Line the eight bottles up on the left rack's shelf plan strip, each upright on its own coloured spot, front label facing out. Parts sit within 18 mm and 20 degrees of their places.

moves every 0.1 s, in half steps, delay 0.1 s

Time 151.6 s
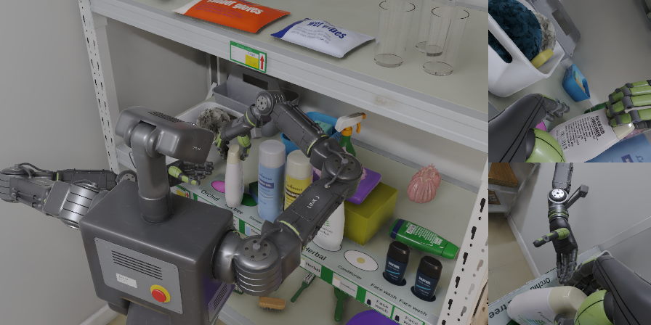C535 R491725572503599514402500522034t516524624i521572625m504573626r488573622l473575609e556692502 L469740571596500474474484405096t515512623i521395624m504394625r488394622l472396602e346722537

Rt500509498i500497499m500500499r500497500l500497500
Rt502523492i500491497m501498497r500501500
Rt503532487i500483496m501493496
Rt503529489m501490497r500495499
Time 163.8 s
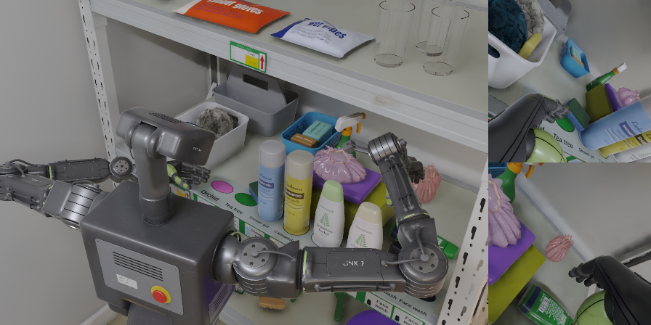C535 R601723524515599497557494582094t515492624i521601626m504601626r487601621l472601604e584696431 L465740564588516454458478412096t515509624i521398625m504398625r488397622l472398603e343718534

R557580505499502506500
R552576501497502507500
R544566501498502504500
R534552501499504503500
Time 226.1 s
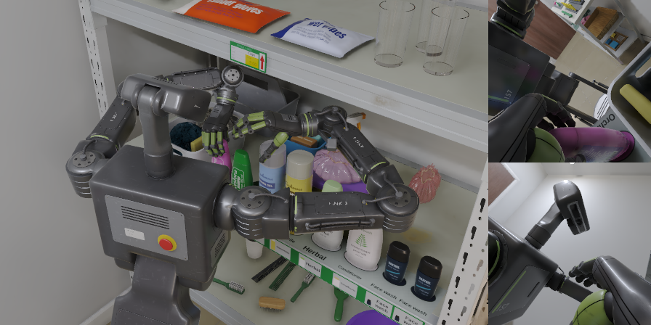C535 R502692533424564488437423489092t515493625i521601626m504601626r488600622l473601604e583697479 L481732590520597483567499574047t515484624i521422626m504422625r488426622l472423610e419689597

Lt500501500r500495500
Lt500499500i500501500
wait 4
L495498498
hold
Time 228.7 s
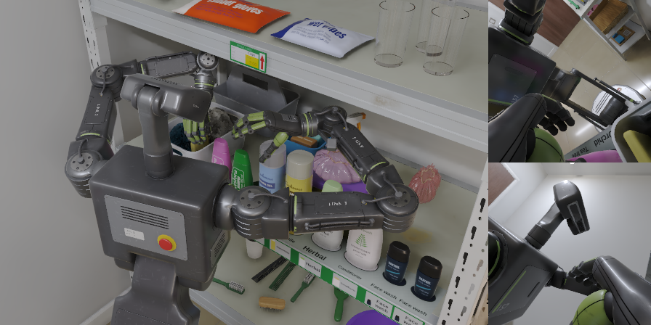C535 R502692533424564488437423489092t515493625i521601626m504601626r488600622l473601604e583697478 L468720593523597491557494582047t515484624i521423626m504422625r488421622l472420609e403678597

hold
B494502500
B483506500
B469511500
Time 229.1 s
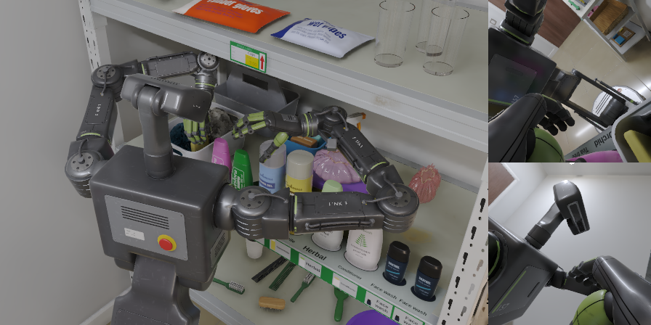C535 R502692532424564487437423490092t515493625i521601626m504601626r488600622l473601604e581697476 L468721592523597491557494582047t515484624i521423626m504422625r488421622l472420609e400678594

B458516500
B448519500
L490496494 B443521500
B441521500
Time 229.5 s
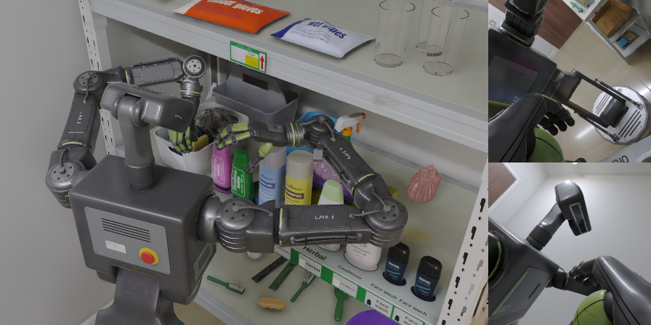C535 R490692518424564488437423489092t515493625i521601626m504601626r488600622l473601604e571697464 L456720579524597491557494582047t515484624i521423626m504422625r488421622l472420609e389678583

B443521499
B448519499
B456516500
B466512500
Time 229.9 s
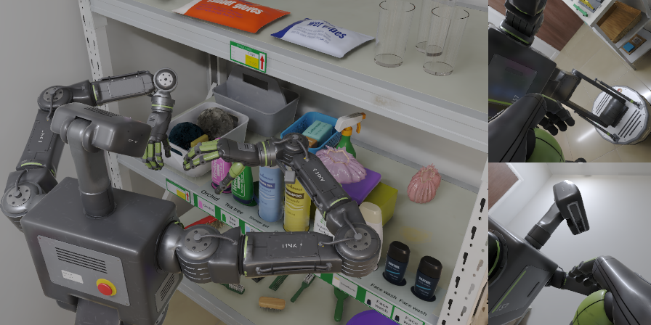C535 R471691496424564488437423489092t515493625i521601626m504601626r488600622l473601604e551697441 L437720557524597491557494582047t515484624i521423626m504422625r488421622l472420609e371678559

B478508500
hold
hold
hold
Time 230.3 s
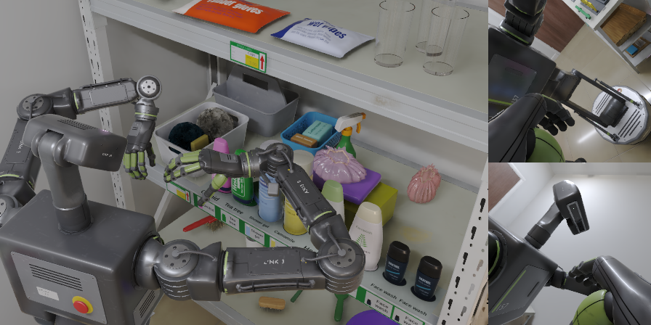C535 R465691489425564488436424489092t515493625i521601626m504601626r488600622l473601604e547697437 L431720550524597491557493582047t515484624i521423626m504422625r488421622l472420609e367678555

hold
hold
hold
hold
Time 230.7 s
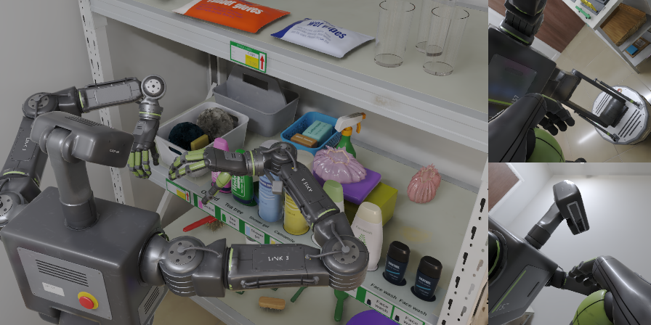C535 R467692491424564488437423490092t515493625i521601626m504601626r488600622l473601604e547697437 L433721552523597491557494582047t515484624i521423626m504422625r488421622l472420609e367678555

hold
hold
hold
hold
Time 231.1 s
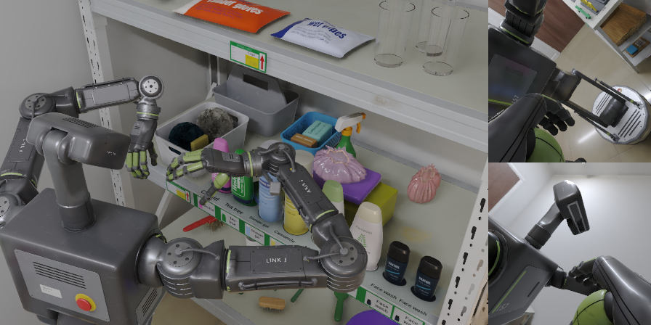C535 R467692491424564488437423489092t515493625i521601626m504601626r488600622l473601604e547697436 L432720551524597491557494582047t515484624i521423626m504422625r488421622l472420609e367678555

hold
hold
hold
hold
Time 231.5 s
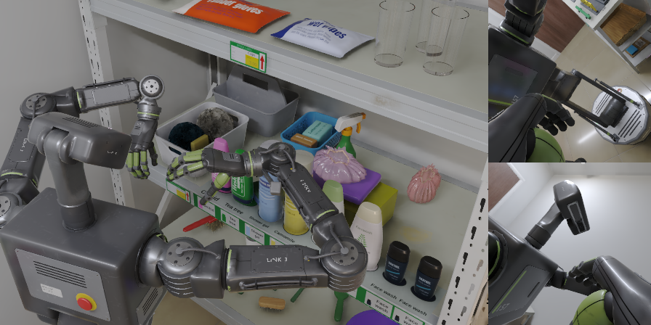C535 R466692490424564488437423489092t515493625i521601626m504601626r488600622l473601604e547697436 L432720551524597491557494582047t515484624i521423626m504422625r488421622l472420609e367678555

L497498499
hold
hold
hold
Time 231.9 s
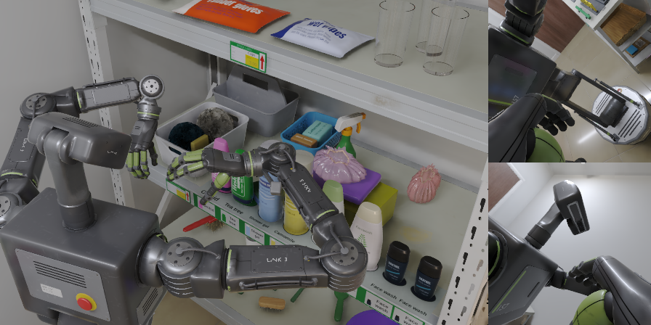C535 R467692491424564488437423489092t515493625i521601626m504601626r488600622l473601604e547697436 L432720551524597491557494582047t515484624i521423626m504422625r488421622l472420609e367678555

hold
hold
hold
hold
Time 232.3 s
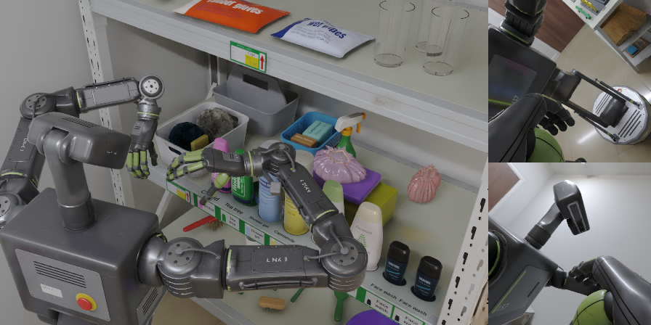C535 R466692491424564488437423489092t515493625i521601626m504601626r488600622l473601604e547697436 L432720551524597491557494582047t515484624i521423626m504422625r488421622l472420609e367678555

done
